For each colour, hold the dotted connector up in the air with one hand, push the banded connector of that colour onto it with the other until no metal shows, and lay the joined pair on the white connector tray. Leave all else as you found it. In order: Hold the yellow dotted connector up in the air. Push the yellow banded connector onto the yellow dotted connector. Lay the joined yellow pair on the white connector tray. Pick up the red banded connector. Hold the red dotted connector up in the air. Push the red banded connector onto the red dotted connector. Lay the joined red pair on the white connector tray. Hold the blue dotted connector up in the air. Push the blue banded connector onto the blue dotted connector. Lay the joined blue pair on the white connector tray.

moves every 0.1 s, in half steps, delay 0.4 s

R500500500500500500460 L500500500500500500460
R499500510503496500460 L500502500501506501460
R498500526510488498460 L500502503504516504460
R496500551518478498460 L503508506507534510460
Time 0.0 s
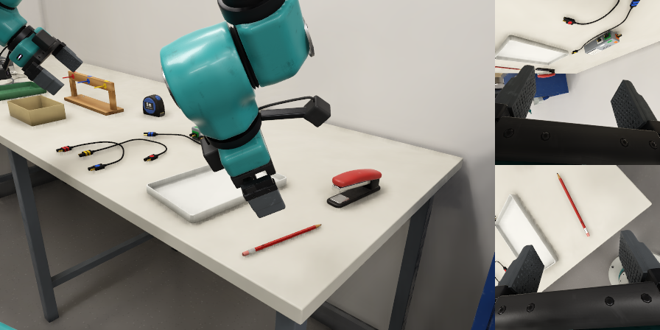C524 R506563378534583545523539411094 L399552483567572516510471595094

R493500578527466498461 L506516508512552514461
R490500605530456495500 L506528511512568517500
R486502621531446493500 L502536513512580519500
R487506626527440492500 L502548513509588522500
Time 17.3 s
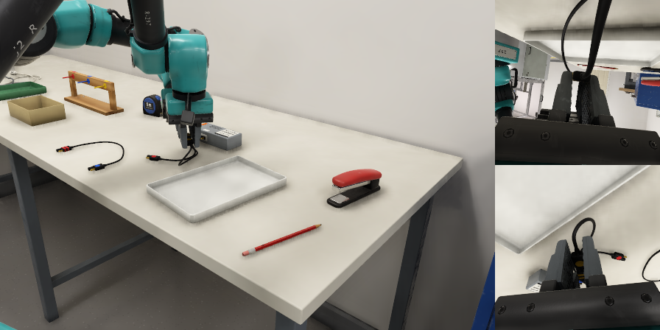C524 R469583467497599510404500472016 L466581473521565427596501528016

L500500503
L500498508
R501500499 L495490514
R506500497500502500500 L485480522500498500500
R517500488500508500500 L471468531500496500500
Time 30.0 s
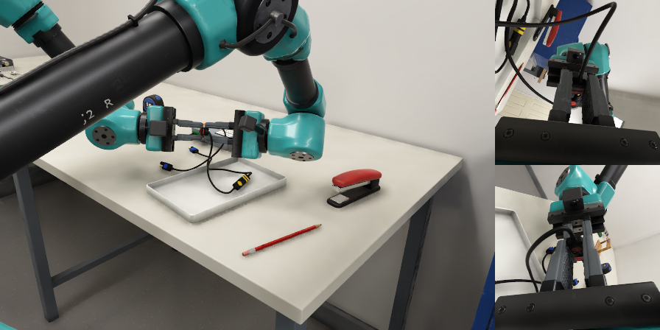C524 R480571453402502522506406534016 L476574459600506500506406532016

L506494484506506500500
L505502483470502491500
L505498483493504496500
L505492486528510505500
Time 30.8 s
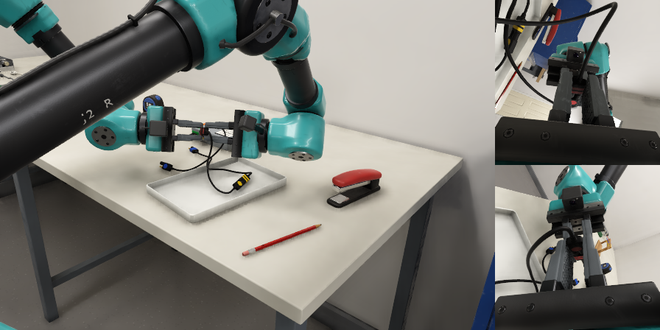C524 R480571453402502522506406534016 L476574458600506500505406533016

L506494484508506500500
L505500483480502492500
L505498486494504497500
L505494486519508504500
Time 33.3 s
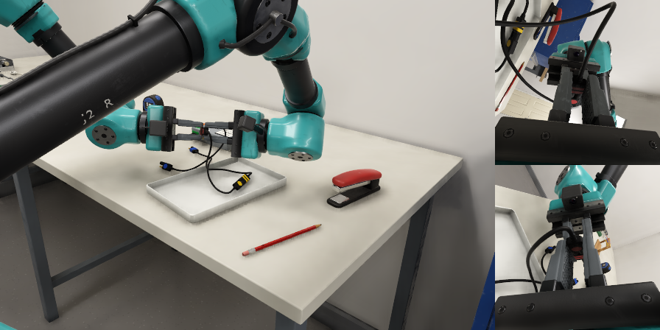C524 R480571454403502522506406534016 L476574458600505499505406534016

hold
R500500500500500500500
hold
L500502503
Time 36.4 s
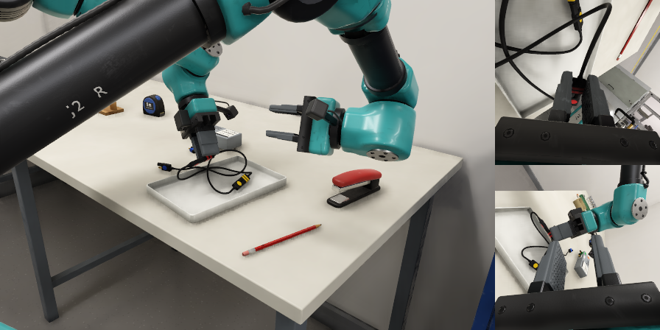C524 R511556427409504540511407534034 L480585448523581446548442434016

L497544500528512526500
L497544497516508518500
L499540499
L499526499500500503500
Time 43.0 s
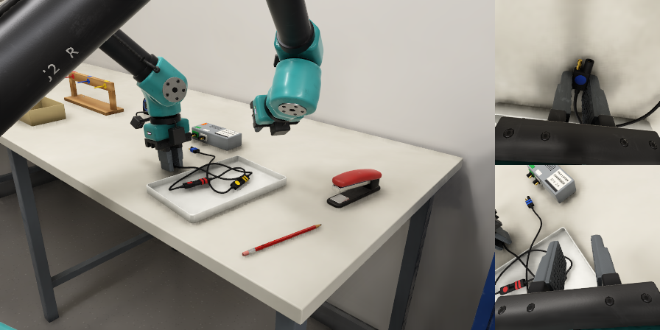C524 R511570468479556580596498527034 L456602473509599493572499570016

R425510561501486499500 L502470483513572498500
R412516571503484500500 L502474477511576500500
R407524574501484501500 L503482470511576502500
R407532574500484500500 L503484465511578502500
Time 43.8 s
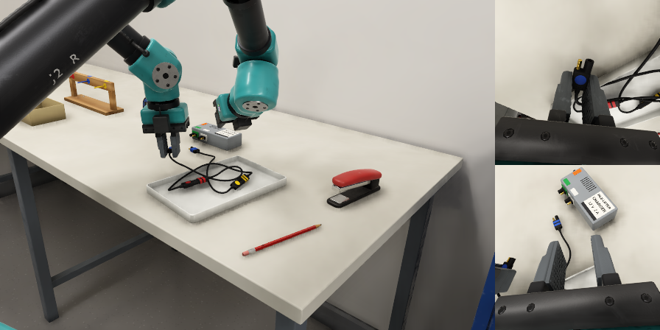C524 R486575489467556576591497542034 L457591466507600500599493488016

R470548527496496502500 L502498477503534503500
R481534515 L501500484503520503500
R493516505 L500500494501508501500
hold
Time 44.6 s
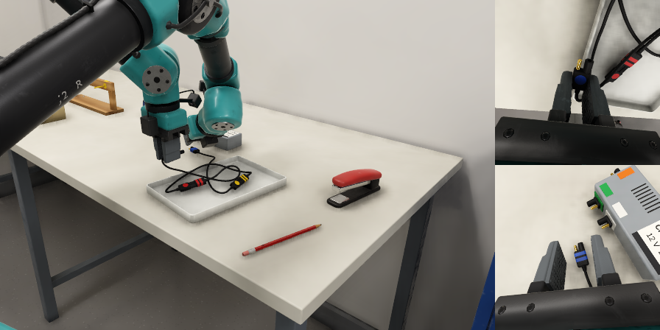C524 R466592504458557571586500551034 L458589455504600503572500430016

R497508503500490500500
R493518507500480500500
R492526509500480500500
R493528507500484500500
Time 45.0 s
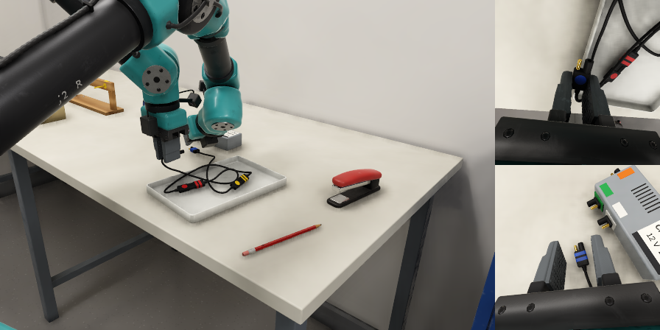C524 R466592504458557571586500551034 L458589455504600503572500430016

R496524504500490500500
R499512501
R500504500
hold
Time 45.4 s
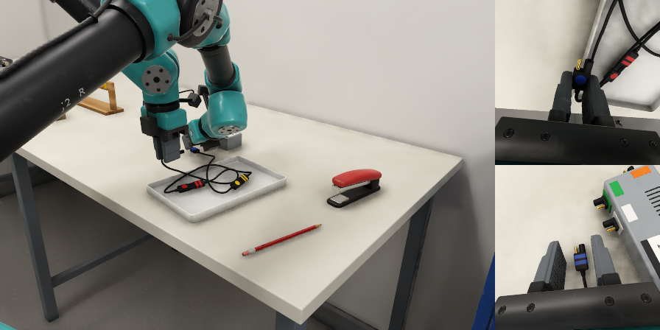C524 R465596506450557565579500561034 L458589455504600503572500430016

hold
hold
hold
R499502501499500501467
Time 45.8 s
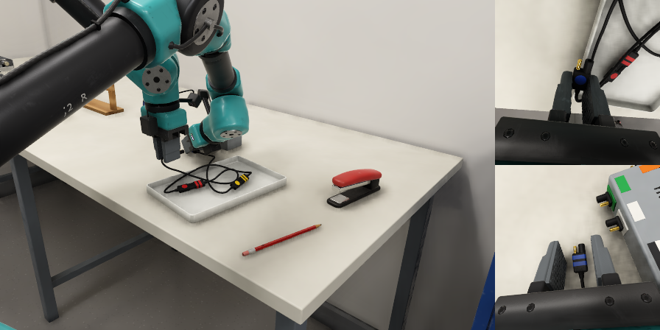C524 R465598506448557564577500563034 L458589455504600503572500430016

hold
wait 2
R499500499500500500500
hold
hold
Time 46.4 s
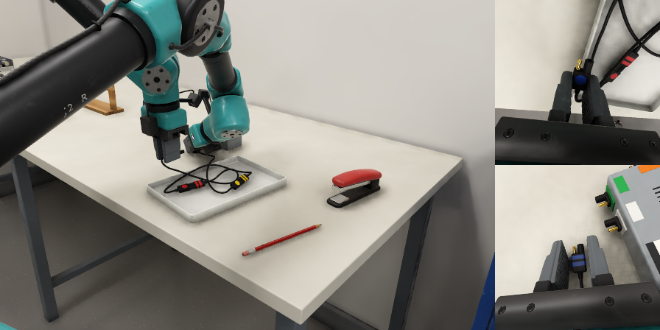C524 R465598506448557563577500563021 L458589455504600503572500430016

R500494500
R503484497500498500500 L500500500500502500500
R509470487501494499500 L500500500500506500500
R519460474503490497500 L503500503499512501500
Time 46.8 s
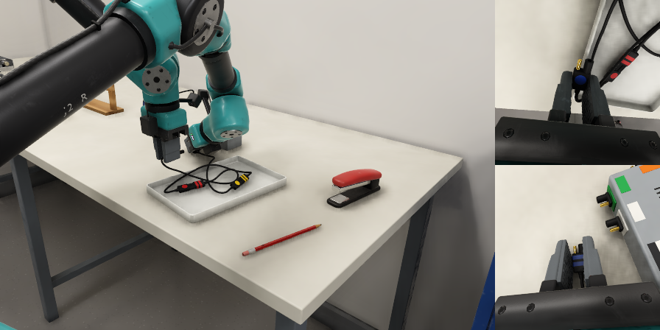C524 R465598506448557563577500564016 L458589455504600503572500430016

R531452455503488497500 L505498507500524503500
R542452440501486499500 L508496512499538504500
R550460429500486500500 L514494521499552504500
R556470419499486501500 L521494527497564503500
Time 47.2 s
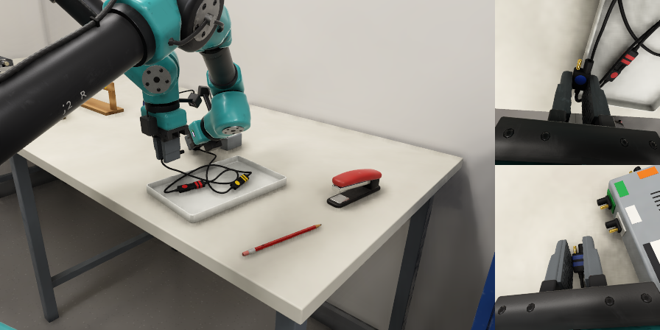C524 R465595505447557562576499565016 L458589455504600503570500429016

R560476414499486501500 L528490534499572501500
R559482413497488500500 L534490537500576500500
R556486413496488502500 L537490534499574499500
R550488416497486503500 L541492530499574499500
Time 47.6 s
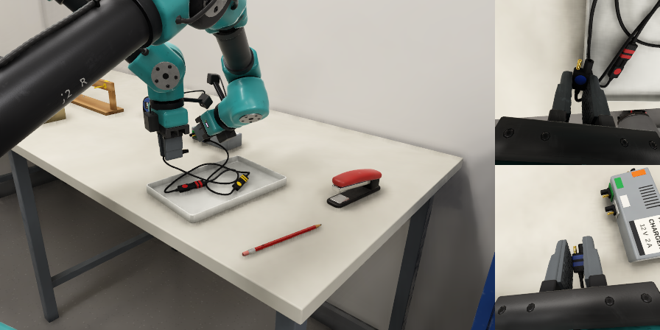C524 R474585493442557558569497572016 L460588458502600501548500412016

R537492428499484501500 L543492521498568496500
R523494445499486501500 L543492512500558494500
R509496467499488501500 L538496503501542496500
R499498483500492500500 L531498496501528499500
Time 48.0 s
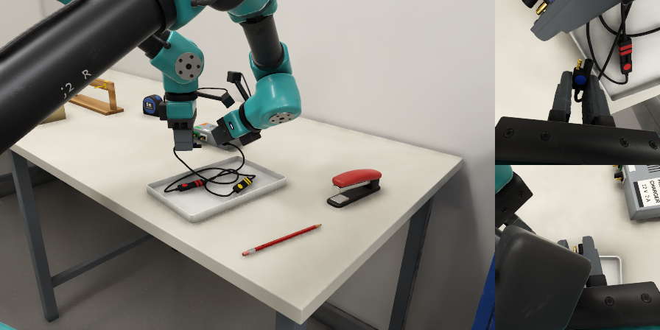C524 R486581474437558552563499578016 L467586465501600499495499400016

R496500496500496500500 L521498495501514499500
R497500500 L513498495
L506500497
hold
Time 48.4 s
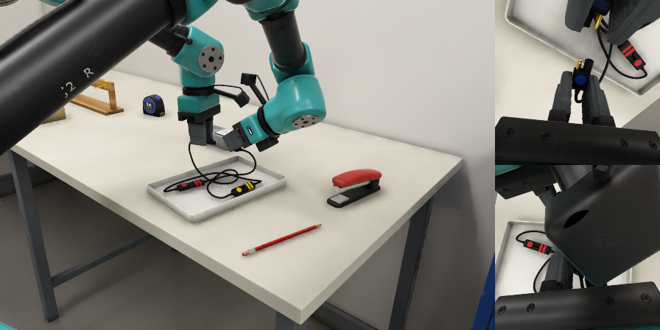C524 R492579461431557545554500584016 L476584468503600497453499412016

hold
R499498501
R499496504500498503500 L500500500500502500500
R496494507502498504500
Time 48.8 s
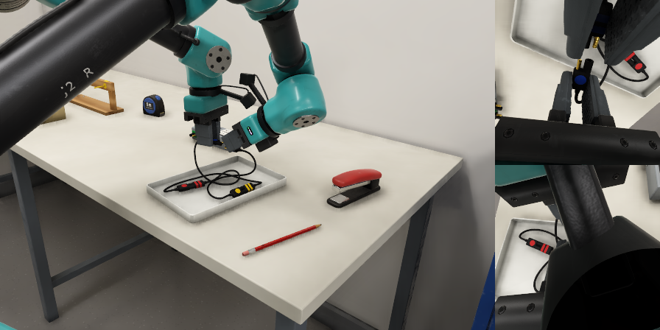C524 R491579461430557543553500585016 L479584467504600497448500415016

R493496507
R492498506
R492500506
R492500506
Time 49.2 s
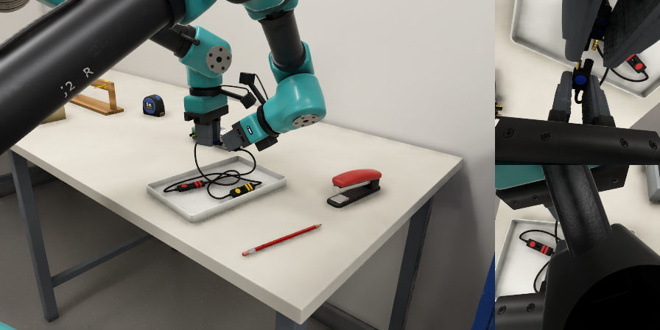C524 R491579461430557543552500585016 L479584467504600497447500415016

R492500506
R492500506
R492500506
hold
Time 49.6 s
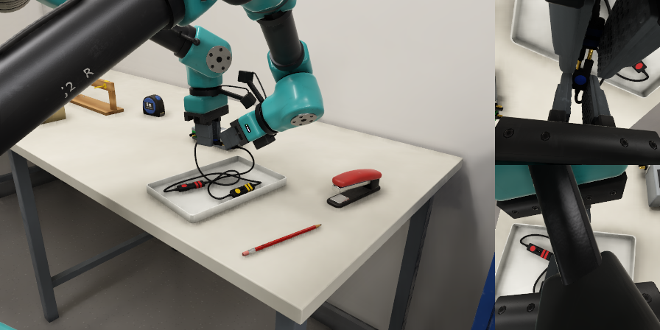C524 R490578463429556543552500585016 L479584467504600498447500415016

R493500505
hold
L503502497499500499500
hold
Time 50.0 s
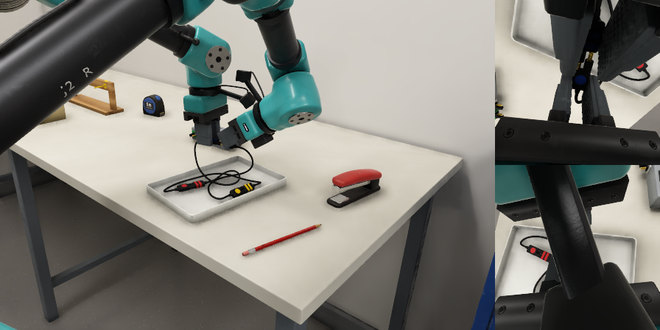C524 R489578463429556543552501585016 L479584468504600498447500415016

R490500505503500503500
R488500508 L504500496
R483500509502500504500
R482500511503498506500
R483500512504488504500
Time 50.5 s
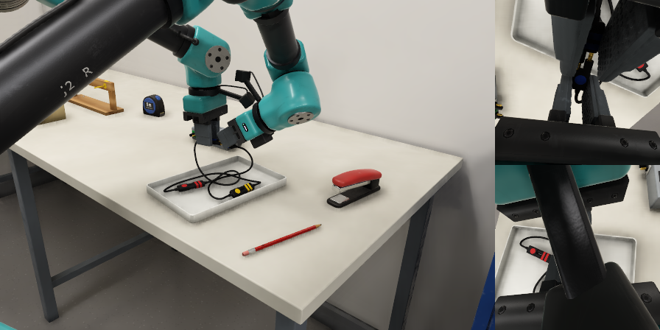C524 R489578463429556543552500585016 L478584468504600498448500415016

R483500512503484503500
R481500509503510503500
R479500505503534503500
R483500506503504506500
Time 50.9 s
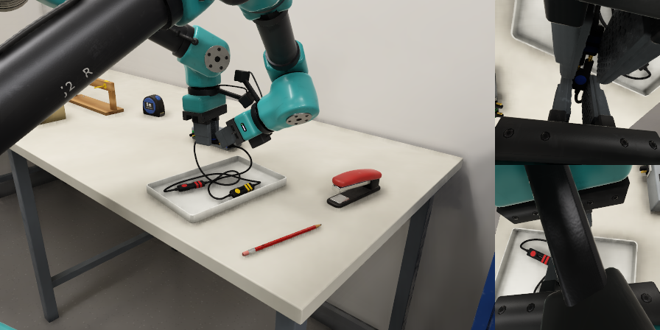C524 R488578464428555542551501586016 L478584468504600498448500415016

R486500512503466506500
R485502511502492504500
R480500506503530503500
R483498506503506503500
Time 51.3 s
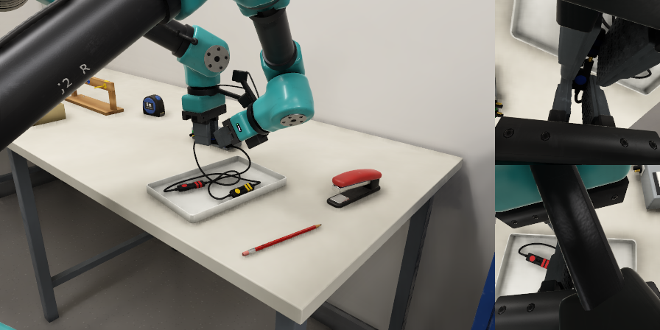C524 R487578464432556548558500581016 L478584468503600498447500415016

R486500512502468504500
R483500512502492504500
R480500506503528503500
R483498506503506503500
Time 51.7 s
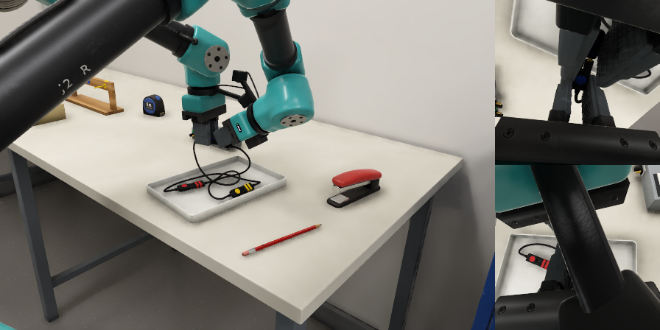C524 R487578464432555548558500582016 L478584468503600497447500415016

R486502512502474504500
R485502511502494504500
R482500505503528506500
R483498506503508506500
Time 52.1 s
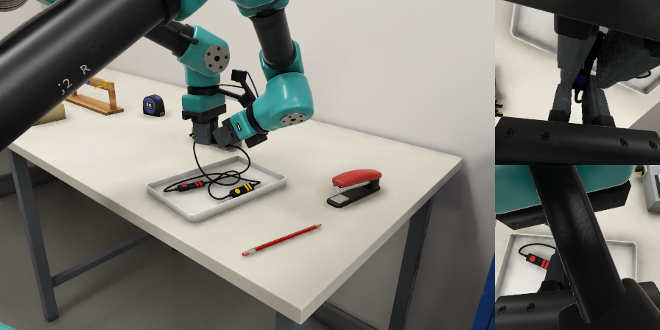C524 R486578465432556548557500582016 L478584468503600497447499415016

R485500511502476504500
R485500511502490504500
R483500506503518503500
R485500508503504503500
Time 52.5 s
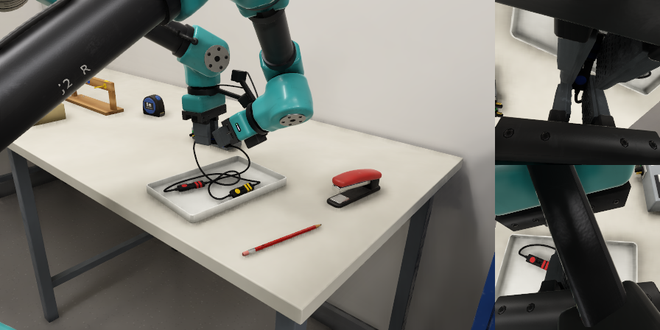C524 R486578465432555548557500582016 L478584468503600497447499415016

R485500511502478504500
R485500511502486504500
R485500508502506504500
R483500506502510504500
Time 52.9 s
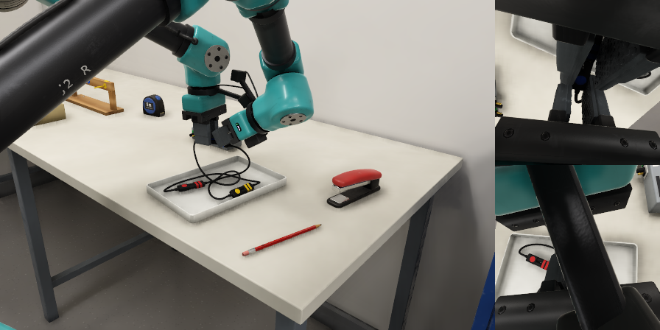C524 R486578465431555547556500583016 L478584468503600497448499415016

R485500508
hold
hold
R482500508503508506500
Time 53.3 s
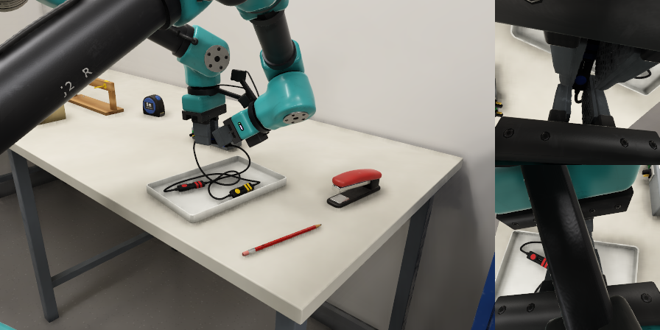C524 R486578465429555543552501586016 L478584468503600498448500415016

R482500508503512506500
R483500509502496504500
R485500511502482504500
R485500511504488504500
R486500506503502503500
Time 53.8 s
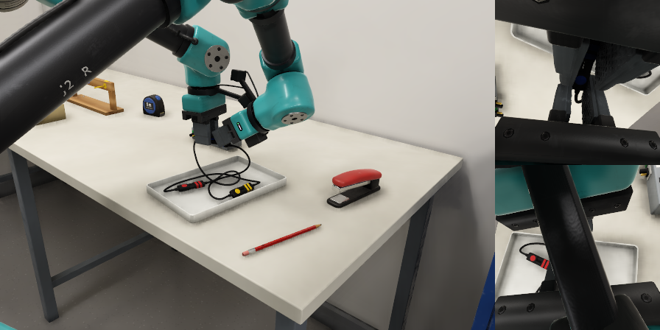C524 R486578465430555545554501584016 L477584468503600497447499415016

R492500503
R497500500500502500500
R503500497
R507500495499500499500
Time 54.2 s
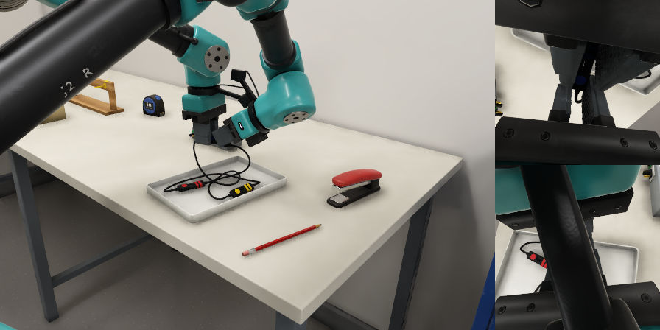C524 R486578465428555542550500587016 L478584469503600498448500414016

R507500495499500499500
R506500497
R506500497499500499500
hold
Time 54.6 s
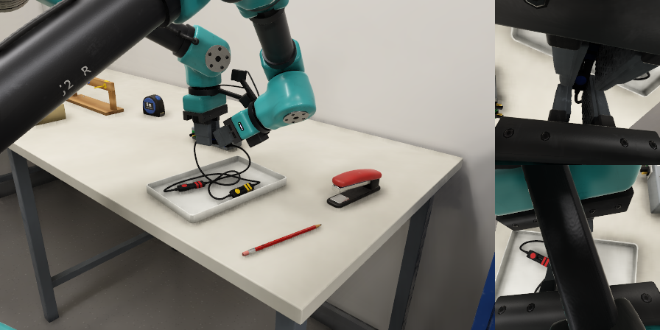C524 R487578465429556543552500585016 L478584468504600497448500415016

hold
R500500500500500500500
hold
hold
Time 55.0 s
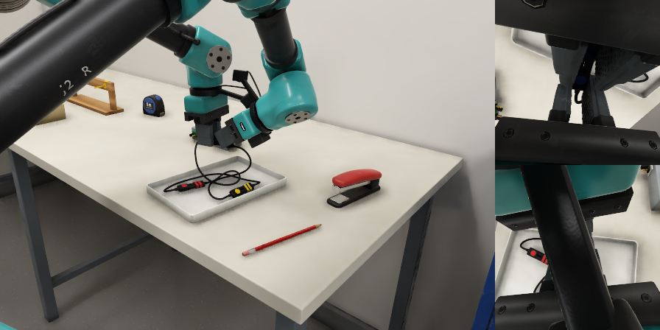C524 R487578464430557542552501585016 L479584467504600497448500415016

hold
R500500500
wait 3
R500500500500500500518
hold
hold
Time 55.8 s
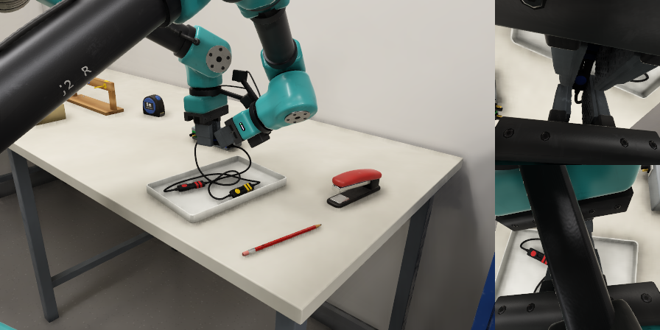C524 R487578464430557542552501585016 L479584467504600497448500415016

hold
hold
R504498498
R510494495
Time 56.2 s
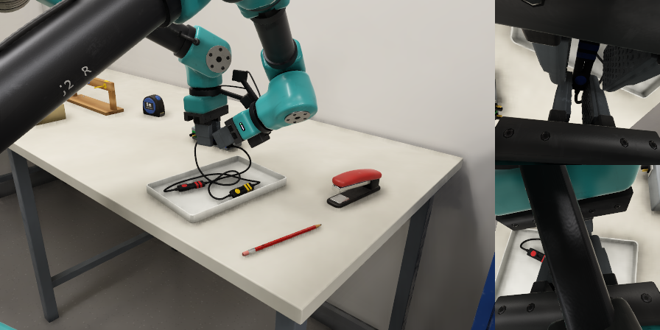C524 R487578464430557543552501585034 L479584467504600497447500415016

R517486491501502496500
R521478486502504491500
R530468479506512484500
R540460469510522474500
R552458453511532461500 L506500500
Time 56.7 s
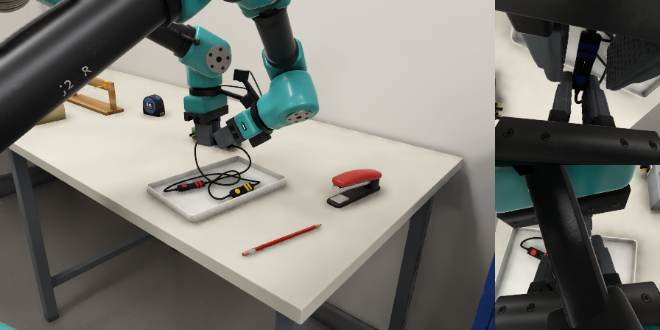C524 R488578464430557542552501585034 L479584467504600497447500415016

R564464439512538451500 L513500501
R572472428511542447500 L524506500501502499500
R579478415508544444500 L538514503503506497500
R586486407503546443500 L545532504503506497500
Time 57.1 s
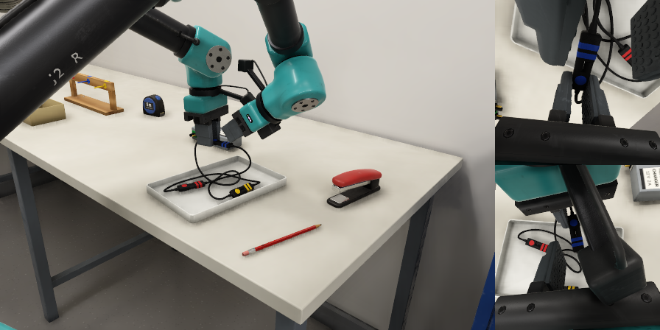C524 R495571459441562551559490580034 L479584467504600497447500415016

R585492405501544446500 L545548504501506499500
R585496402497542448500 L534558501500504500500
R585500399494542451500 L518560501499502501500
R576504406490540458500 L507548501
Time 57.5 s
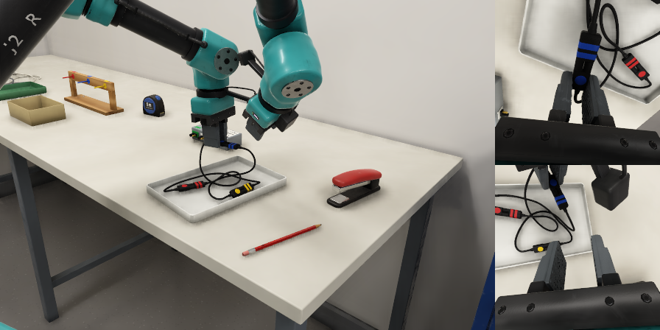C524 R510565443487572568571459557034 L484585468505600498446501416016

R566506417486534465500 L503532500499500501500
R551504436486526476500 L500516500
R535504456488518486500
R520504478493510493500
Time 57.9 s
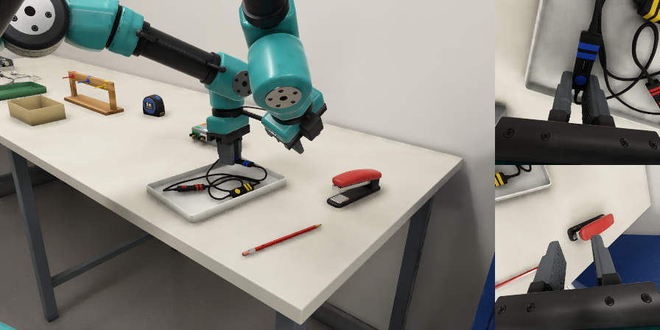C524 R529563422536568564565433536034 L491597468505600497443500418016

hold
hold
R499500501
hold
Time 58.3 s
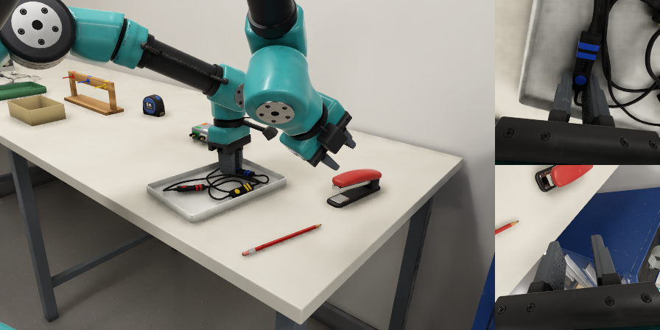C524 R540563408559564548558424530034 L492601468504600497443500418016

R500500500 L500500500500500500518
hold
hold
hold
hold
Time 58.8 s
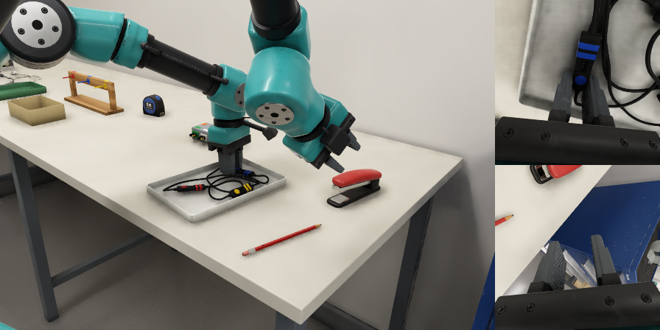C524 R541564407561564547557424530034 L492601468504600497443500418016

L500498500
L500492500
L500478500501500501500
L497464500503500500500
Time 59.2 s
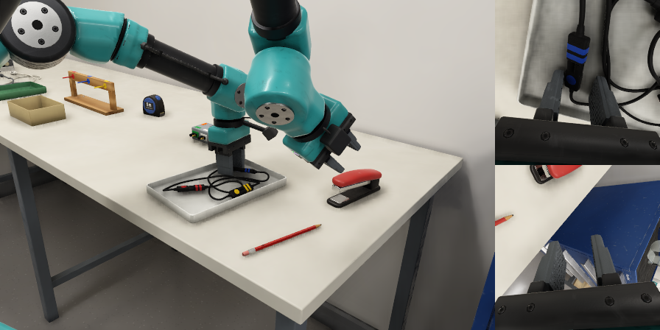C524 R541564407561564547557424530034 L492601468504600497443500418034

L489448498508500497500
L479432494515498492500
L466422487521498489500
L454418482521498486500
